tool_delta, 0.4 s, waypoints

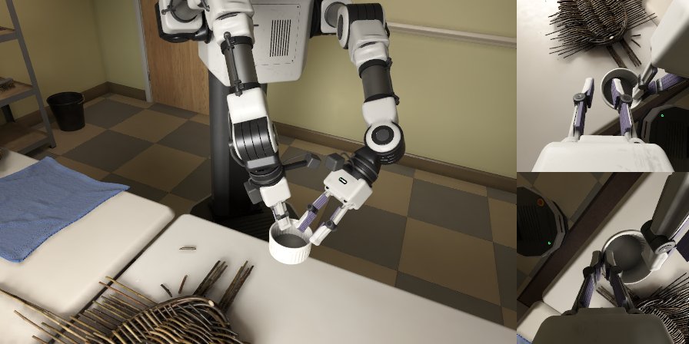R 75 511 580, 30 95 11, 34 0 -94, 6. L 121 475 514, -62 67 -41, -55 0 83, 30. Camera 628, 3 56 83, 100 -4 0

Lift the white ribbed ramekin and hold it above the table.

R500500500500500500494 L494501509
